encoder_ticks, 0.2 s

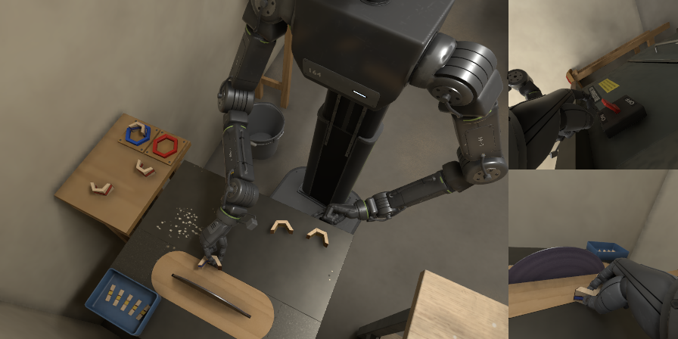R joints 17 15 -45 87 -22 -54 98, 559 -65 933, 39 35 -85, 83 -53 17, 0, tips 13 30 104, 16 46 106, 6 38 53, -8 36 47, -18 35 43. L joints -17 36 -51 79 19 37 -87, 272 121 820, 96 -14 -26, 14 99 0, 0, tips 28 -65 79, 24 -92 102, 4 -33 53, -8 -31 49, -19 -31 46. Torso joints 914. Base. Camera 691 181 1878, -39 -30 -87, -58 81 -2
2242,2220,1540,3039,1792,1437,3161,0,13,30,104,16,46,106,6,38,53,-8,36,47,-18,35,43,1853,2453,1464,2950,2265,2469,1061,0,28,-65,79,24,-92,102,4,-33,53,-8,-31,49,-19,-31,46,914,0,0,2048

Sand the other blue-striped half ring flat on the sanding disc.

2242,2219,1541,3033,1789,1442,3164,0,14,44,100,16,33,101,6,38,53,-8,36,47,-18,35,43,1853,2453,1464,2950,2265,2469,1061,0,28,-66,79,24,-92,102,4,-33,53,-8,-32,49,-18,-31,46,914,0,0,2048
